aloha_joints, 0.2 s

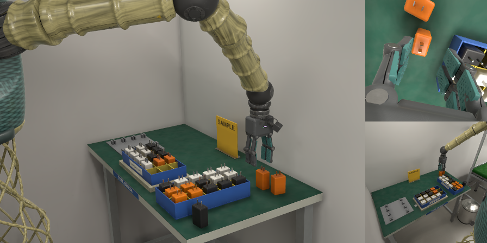R joints 111 62 28 86 -73 -49 -56, 684 -628 112, -1 1 -100, -93 37 1, 52. Torso joints 845. Base. Camera -499 -1354 674, 71 64 -29, 66 -75 -5
[1.942, 1.086, 0.483, 1.509, -1.272, -0.851, -0.980, 0.46, 0.845, 0.000, 0.000, 0.000]

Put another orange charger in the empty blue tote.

[1.917, 1.084, 0.504, 1.480, -1.272, -0.852, -0.997, 0.46, 0.845, 0.000, 0.000, 0.000]
